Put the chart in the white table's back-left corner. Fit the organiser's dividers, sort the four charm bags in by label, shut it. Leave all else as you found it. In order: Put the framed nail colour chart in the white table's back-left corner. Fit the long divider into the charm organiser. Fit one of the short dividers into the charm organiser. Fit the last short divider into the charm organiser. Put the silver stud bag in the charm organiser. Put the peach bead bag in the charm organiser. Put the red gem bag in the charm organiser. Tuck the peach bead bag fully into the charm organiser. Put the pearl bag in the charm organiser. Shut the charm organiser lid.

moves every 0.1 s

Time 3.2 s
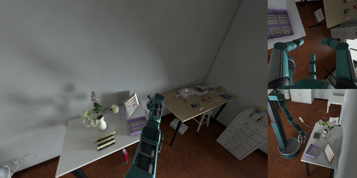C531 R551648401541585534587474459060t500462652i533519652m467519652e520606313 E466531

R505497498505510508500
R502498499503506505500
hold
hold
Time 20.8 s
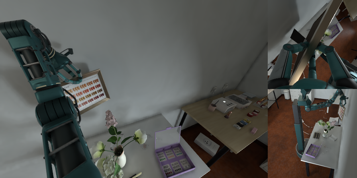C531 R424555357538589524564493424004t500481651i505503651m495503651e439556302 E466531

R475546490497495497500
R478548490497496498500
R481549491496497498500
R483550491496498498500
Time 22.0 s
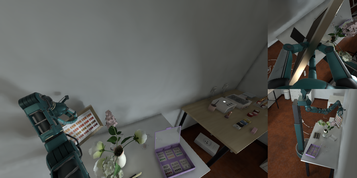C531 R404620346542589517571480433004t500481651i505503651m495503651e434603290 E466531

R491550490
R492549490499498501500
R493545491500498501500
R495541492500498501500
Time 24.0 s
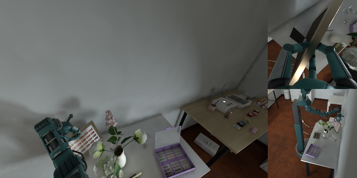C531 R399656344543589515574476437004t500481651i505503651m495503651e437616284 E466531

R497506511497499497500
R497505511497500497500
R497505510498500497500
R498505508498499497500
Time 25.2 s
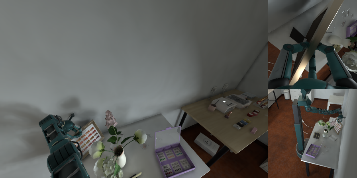C531 R398660349548587512573468439004t500481651i505503651m495503651e434604289 E466531

Rt500507496i494497493m506497493
Rt500490500i517510500m483510500
Rt500484501i525515502m475515502
Rt500483501i527516502
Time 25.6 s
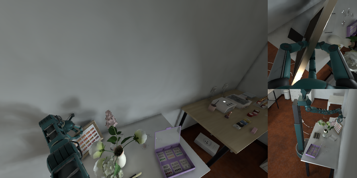C531 R397660349548587511572468439027t500472652i517510651m483510650e433603289 E466531

Rt500488501i518510501
Rt500494500i506503500
Rt500498500
Rt500502500
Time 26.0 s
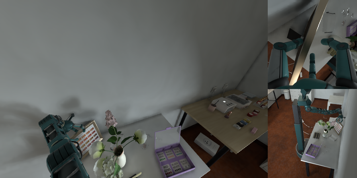C531 R397660349548587511572468439058t500460652i532519652m470518652e433603289 E466531

Rt500504500i499499500
hold
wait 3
Rt500498500i502501500m497502500
Rt500491500i507504500m492505500
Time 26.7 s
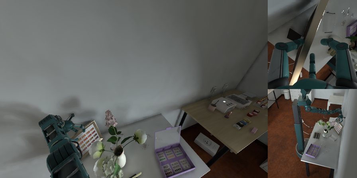C531 R397660349548587511572468439056t500463652i532518652m469518652e433603290 E466531

Rt500483500i512507500m487507500
Rt500487500
Rt500494500
hold
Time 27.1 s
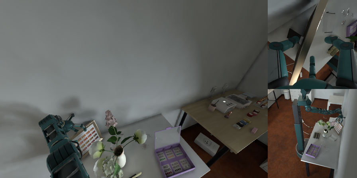C531 R397660349548587511572468439084t500449653i543525652m457525652e433603290 E466531

hold
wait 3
R500500501
hold
hold
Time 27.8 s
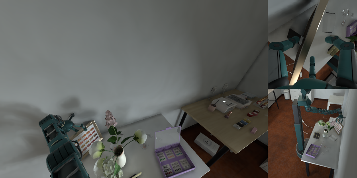C531 R397660349548587511572468439084t500449653i543525652m457525652e433603290 E466531

R500500500
hold
R499499500
R499492501503500501500
R499482501507499503500
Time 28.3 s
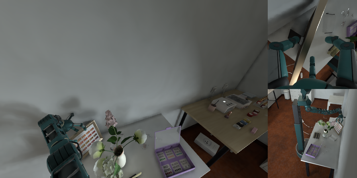C531 R397657350547587514573471438084t500449653i543525652m457525652e433604289 E466531

R500473499509499503500
R500467496509498502500
R496467489511491498500
R492473480513483492500
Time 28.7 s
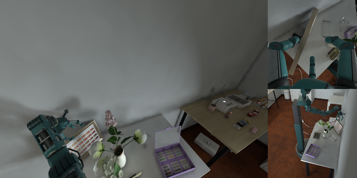C531 R396644347544584531579481441084t500449653i543525652m457525652e435613283 E466531

R489480474514478488500
R487484472515476486500
R487486471515475486500
R488487471515475486500
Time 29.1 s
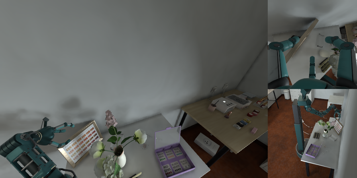C531 R391637336541566563591475467084t500449653i543525652m457525652e435624270 E466531

R489486471515475486500
R490486472515475487500
R490486471515475487500
R490486471515476487500
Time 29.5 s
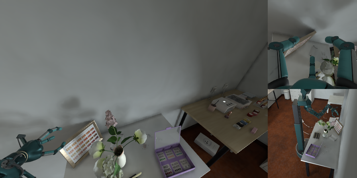C531 R386630325523543587592462494084t500449653i543525652m457525652e440635258 E466531

R490486471516476487500
R491486471517476487500
R491486471517477488500
R491486471517477488500
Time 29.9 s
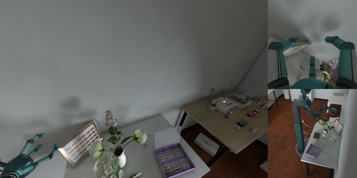C531 R381624313496518598583446514084t500449653i543525652m457525652e449643249 E466531

R491486471517477488500
R492486471518477488500
R492486471519478488500
R492486470519478488500
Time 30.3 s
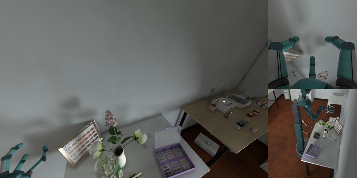C531 R377617300465496593566428522084t500449653i543525652m457525652e458648244 E466531

R492486470520478489500
R492486470520478490500
R493486470521479490500
R493486469522480490500
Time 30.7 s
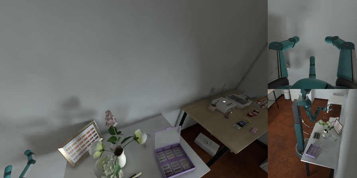C531 R373611287436479574547413516084t500449653i543525652m457525652e466652242 E466531

R493487469522480491500
R492487469522480491500
R493487470522480492500
R494489471521482493500
